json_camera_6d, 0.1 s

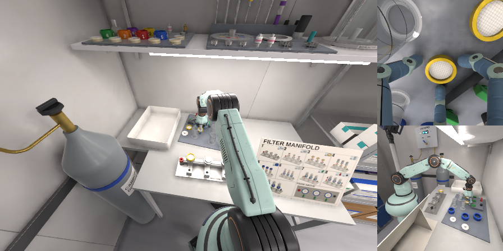R 92 27 986, 0 72 70, 10 -69 71, 59, tips 0 -38 147, 33 19 146, -33 19 147. Base. Camera 724, 0 -72 -69
{"arm": {"position": [0.092, 0.027, 0.986], "rotation": [-0.995, -0.071, 0.071, 0.100, -0.692, 0.715], "gripper": 0.059, "thumb": [0.000, -0.038, 0.147], "index": [0.033, 0.019, 0.146], "middle": [-0.033, 0.019, 0.147]}, "base": [0.000, 0.000, 0.000]}

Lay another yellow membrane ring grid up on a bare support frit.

{"arm": {"position": [0.092, 0.027, 0.986], "rotation": [-0.995, -0.071, 0.070, 0.100, -0.692, 0.715], "gripper": 0.056, "thumb": [0.000, -0.032, 0.147], "index": [0.028, 0.016, 0.146], "middle": [-0.028, 0.016, 0.147]}, "base": [0.000, 0.000, 0.000]}
